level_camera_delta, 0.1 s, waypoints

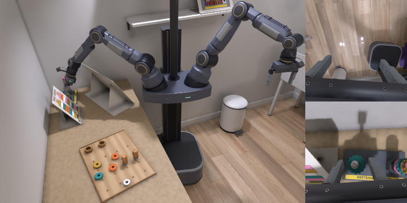R -684 809 1355, -46 87 -19, -37 0 93, 56. L 644 609 1001, 0 100 0, -100 0 -8, 110. Base. Camera 1730, -3 57 82, 100 5 0

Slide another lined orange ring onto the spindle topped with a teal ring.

R499476500500498500500 L501500499 B500500500
